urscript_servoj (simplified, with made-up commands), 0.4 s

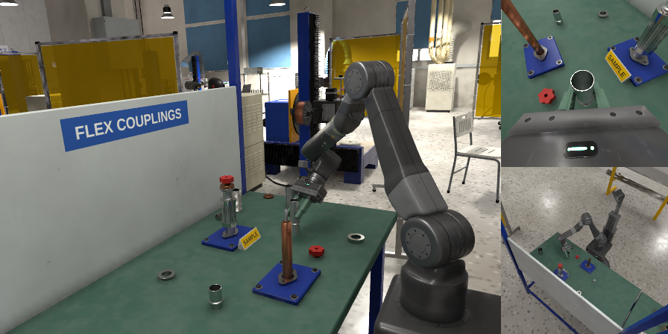R joints 36 41 82 49 79 55, 494 -162 103, 26 72 -64, 94 -35 0, 32. Torso joints 392. Base. Camera 11 912 580, 50 -83 -26, -86 -50 -5
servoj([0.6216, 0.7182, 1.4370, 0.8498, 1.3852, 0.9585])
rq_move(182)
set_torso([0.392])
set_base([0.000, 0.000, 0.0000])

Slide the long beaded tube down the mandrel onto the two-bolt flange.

servoj([0.5138, 0.5058, 1.5148, 0.8362, 1.4690, 1.0657])
rq_move(205)
